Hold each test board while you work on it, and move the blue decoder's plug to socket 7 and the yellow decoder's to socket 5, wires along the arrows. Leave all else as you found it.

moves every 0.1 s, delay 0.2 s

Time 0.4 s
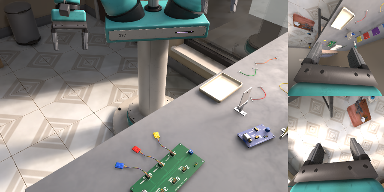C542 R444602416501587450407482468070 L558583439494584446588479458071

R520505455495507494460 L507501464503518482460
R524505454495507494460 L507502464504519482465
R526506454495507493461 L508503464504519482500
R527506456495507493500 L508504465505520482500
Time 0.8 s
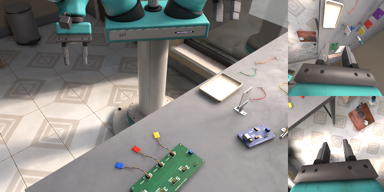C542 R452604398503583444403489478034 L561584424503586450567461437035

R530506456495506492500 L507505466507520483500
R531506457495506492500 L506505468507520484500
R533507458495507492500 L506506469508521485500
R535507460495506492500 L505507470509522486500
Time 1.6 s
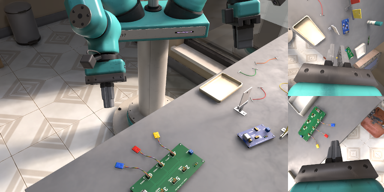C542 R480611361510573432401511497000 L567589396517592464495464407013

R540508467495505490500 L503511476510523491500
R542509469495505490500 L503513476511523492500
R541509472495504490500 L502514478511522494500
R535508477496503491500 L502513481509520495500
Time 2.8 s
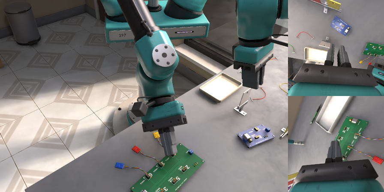C542 R516620335520559422409540507000 L570602375518597482430500429013

R500503497500500499500 L500492500
R500505495 L499485497
R500509494 L495484485
R501511493500500499500 L491487473500500499500
R501512494 L486494462
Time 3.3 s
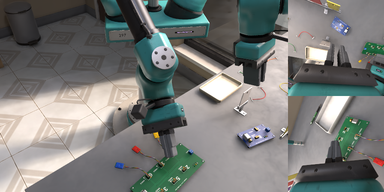C542 R516622334521558422409541507000 L570599374518597482430500429013

R501511496 L484501456500500499500
R500509497 L482509455500500499500
R500507499 L480513457499500499500
R500507500 L479517462
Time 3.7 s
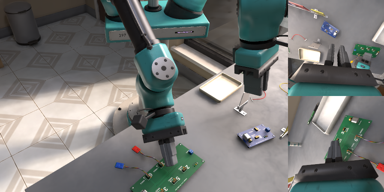C542 R516627331521558422409542507000 L565596359520596482430501429013

R501506500 L480519467
R500505499 L483521475
R500504500 L487521482
L493518489500501500500
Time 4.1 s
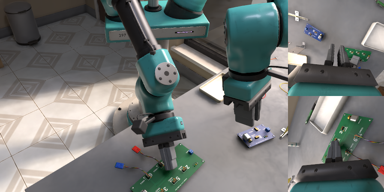C542 R516630331521558422409542507000 L556602342520596482430501429013

R500503500 L497514494
L500507497
hold
L500501500
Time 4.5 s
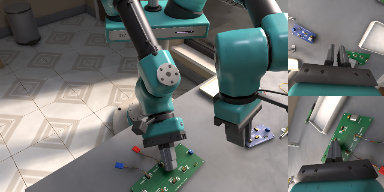C542 R516630331521558421409542507000 L552610337520596482429501429013

hold
hold
R501503503
R501504508
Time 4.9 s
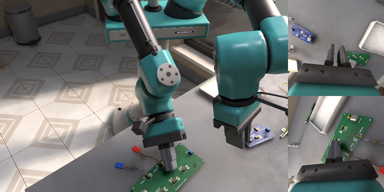C542 R516630331521558421409542507000 L552611336520596482429501429013

R503504516500499500500
R504504523501498500500
R505504527501498500500
R505504530
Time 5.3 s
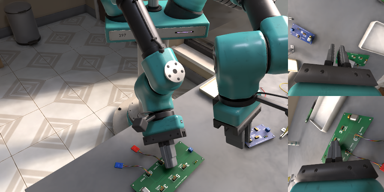C542 R516630334521557421409542506000 L552611336520596482429501429013

R505504531501498500500
R505504531
R505504528501499500500
R504504526501498500500
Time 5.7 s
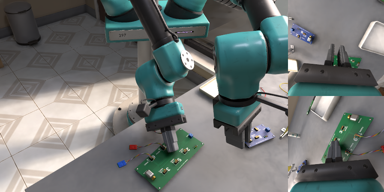C542 R519630345524557422409542503000 L552611336520596482429501429013

R503503521
R503503517
R502502512 L499500500
R501499508501499501500 L496501500
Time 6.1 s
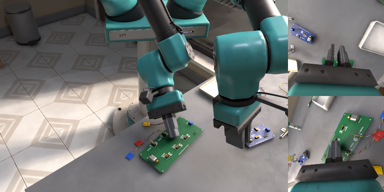C542 R520630356526557422409542501000 L552611336520596482429501429013

R501490505501498501500 L489504501499499500500
R504481504500496502500 L481508502
R510483509497489506500 L470511503498498500500
R516490515495482510500 L461514505498497501500
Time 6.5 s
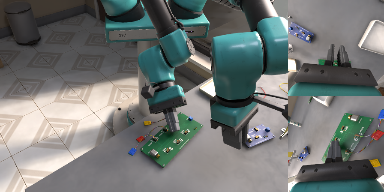C542 R521628359526558423409541500000 L550612336520596482430501429013

R518495517495480511500 L455515511
R518498517495480511500 L451516516
R515499514495483509500 L452515520501501500500
R512499511496487507500 L456513523501502500500
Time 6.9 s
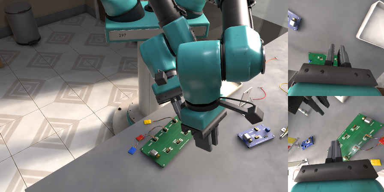C542 R527623365536557427407529477000 L534617339520596480432499427013

R508500507498492505500 L463511524501502500500
R504501504499495503500 L471508522501502500500
L481505516
L488502511501501500500
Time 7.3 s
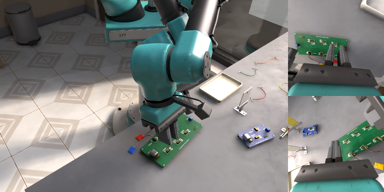C542 R533623370544558431411516457000 L514623349520596481431500428013

R501500500 L495501506
hold
hold
hold
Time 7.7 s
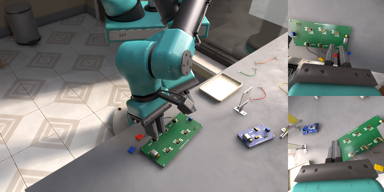C542 R533623370545558432412515455000 L508625354520596481429501429013

hold
hold
R500501499500499500540 L501501499500499500500
R501502499500499500540 L502503499500498500500
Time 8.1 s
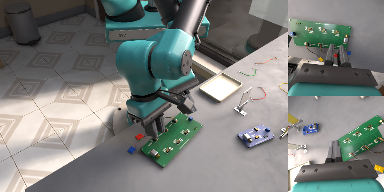C542 R533623370545558432412515455000 L508625354520596481429501429013

R501502499500499500540 L503504499501498501500
R502502498500498500540 L504504498501498501500
R501502498500498500540 L505505498500497501500
R501502498500498500540 L504506498500497501500
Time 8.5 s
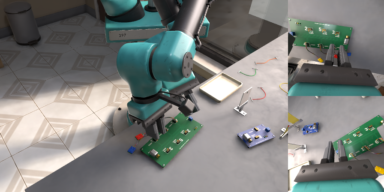C542 R534624370546558433413515454018 L509626354520596483431501428013

R501503499500499500540 L503506499
R501504499500499500540 L502506499500499500500
R501503499500499500536 L502505500
R501503499 L501504500
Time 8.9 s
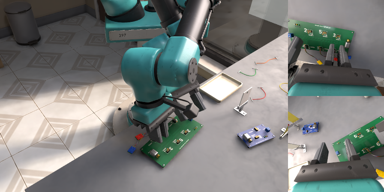C542 R534625369547558434414515452054 L511628353519597484434500425013

R501503499 L500502500
R501503499500499500500
R501503499
R500504499
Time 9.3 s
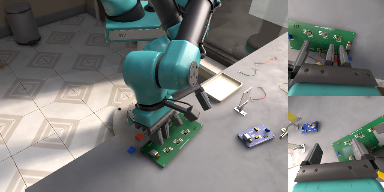C542 R534626369548558434414515451090 L511630353519597484434500425013

R500507499
R501509500
R501509500
R501512500
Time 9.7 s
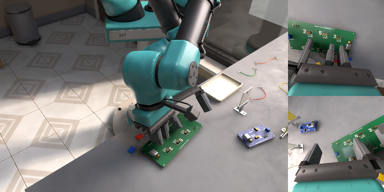C542 R535628368548558435415515450090 L511630353519597484434500425013

R501512500
hold
hold
hold
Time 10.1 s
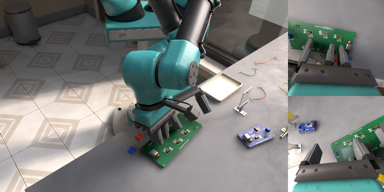C542 R535629368547557433414512450089 L511630353519597484434500425013

hold
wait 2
L500502499501499500500
L500503499
R501511501 L500504500
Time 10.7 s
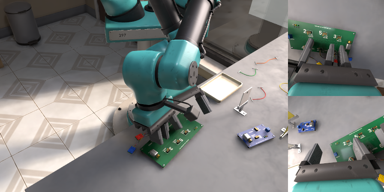C542 R535629368547557433414512450089 L511630353519597484434500425013

L501504500
L501504499
L500503499
hold
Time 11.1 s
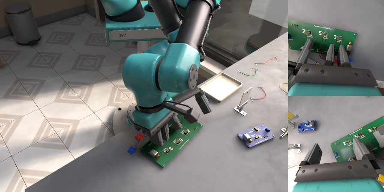C542 R535629368547557433414511450089 L512632353519597485435501424013

L500501500500500500487
hold
hold
hold
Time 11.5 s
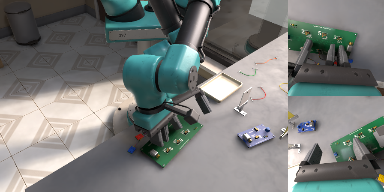C542 R535629368547557433414511450089 L511632353519597485435501424007

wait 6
L500499500
L500498500
L500496500
L500495500
L500494500
L500494500
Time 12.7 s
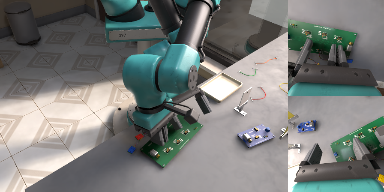C542 R535629368547557433414511450089 L511632353519597484435501424005

L500496500
L500498500
hold
hold
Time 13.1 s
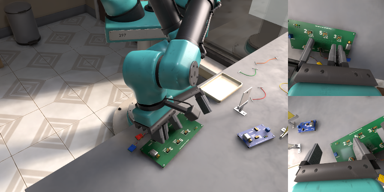C542 R535629368547557433414511450089 L511629353519597485435501424005

hold
hold
L500500499
hold
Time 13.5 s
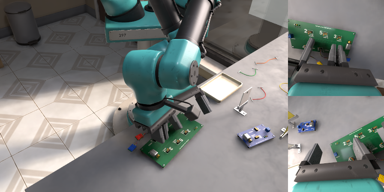C542 R535629368547557433414511450089 L511629353519597485435501424005

hold
hold
hold
hold
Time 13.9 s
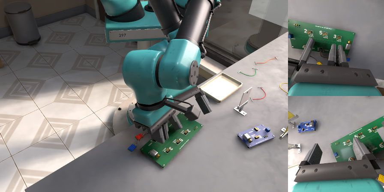C542 R535629368547557433414511450089 L511629353519597485435501424005

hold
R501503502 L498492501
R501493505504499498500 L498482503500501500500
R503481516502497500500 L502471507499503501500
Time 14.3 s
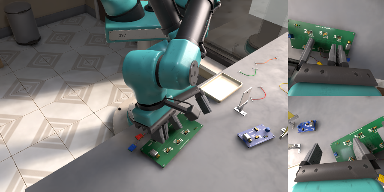C542 R535629368547557433414512450090 L511629353519597485435501424005

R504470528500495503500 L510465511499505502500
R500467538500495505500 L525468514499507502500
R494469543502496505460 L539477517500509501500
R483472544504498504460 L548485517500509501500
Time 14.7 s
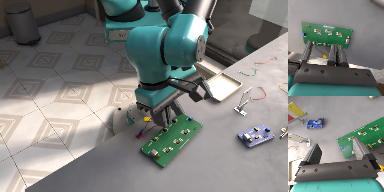C542 R536619377549560436417510446090 L514616357517597482430499428005

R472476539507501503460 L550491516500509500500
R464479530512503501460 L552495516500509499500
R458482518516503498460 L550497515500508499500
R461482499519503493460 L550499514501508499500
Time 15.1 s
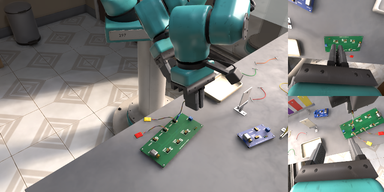C542 R526608395546567442417510446063 L535610364513597479421498439005

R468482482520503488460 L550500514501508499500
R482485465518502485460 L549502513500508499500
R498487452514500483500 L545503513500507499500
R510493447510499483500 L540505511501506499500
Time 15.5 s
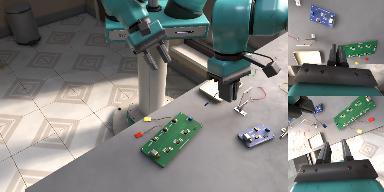C542 R511600392553574459417534456027 L557610371512597478414499449005

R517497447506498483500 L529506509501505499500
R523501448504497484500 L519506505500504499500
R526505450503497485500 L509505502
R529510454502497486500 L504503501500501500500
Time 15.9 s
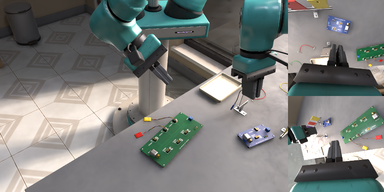C542 R516597370571564470430559460000 L572612375511597477410500457005

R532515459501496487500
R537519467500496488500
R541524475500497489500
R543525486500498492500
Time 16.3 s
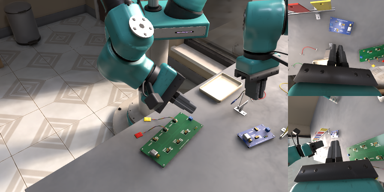C542 R529602351583550477445573459000 L574613376511597477409500459005

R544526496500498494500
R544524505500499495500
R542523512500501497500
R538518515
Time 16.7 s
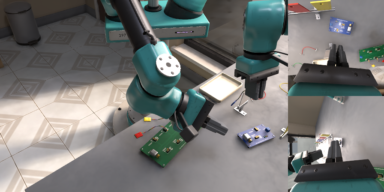C542 R548613346589541481455579458000 L574613376511597477409501459005

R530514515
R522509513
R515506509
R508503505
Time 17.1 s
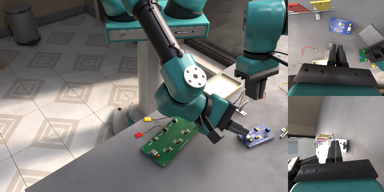C542 R564621353590539480456579458000 L574613376511597477409500459005

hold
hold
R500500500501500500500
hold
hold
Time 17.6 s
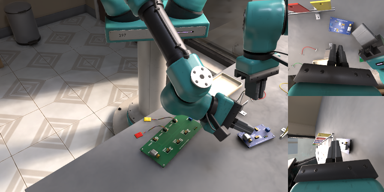C542 R567622355590539480456579458000 L574613376511597477409500459005

R503505500 L497499498504500502500
R506510501500500499500 L494499495508500503500
R505512501 L491501489510500504500
R502509499 L488503484511499505500
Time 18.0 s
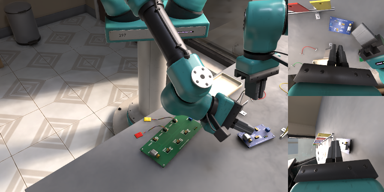C542 R567622355590539480456580459000 L573613375510597479409500459005

R501509499 L493511483507499503500
R501509500 L501519483502500501500
R501507500 L510523485
R501510500 L516523488
